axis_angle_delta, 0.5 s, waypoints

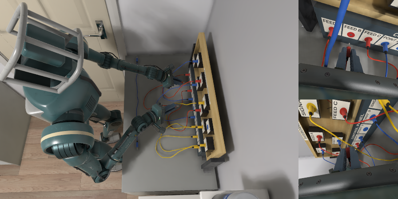R 494 -52 172, 88 38 -28, -12 -39 -91, 11. L 587 143 68, 79 -8 -60, -10 -99 -1, 11. Base. Camera 325 -462 1173, 5 43 -90, 98 -17 -3

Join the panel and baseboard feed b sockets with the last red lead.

right position: 2.6 -0.5 -0.1; rotation: 0.67 -0.51 0.53 6.1; gripper: 0.0
left position: 2.1 -0.1 -0.4; rotation: 0.03 0.03 -1.00 1.8; gripper: 0.0
base: 0.0 0.0 0.0
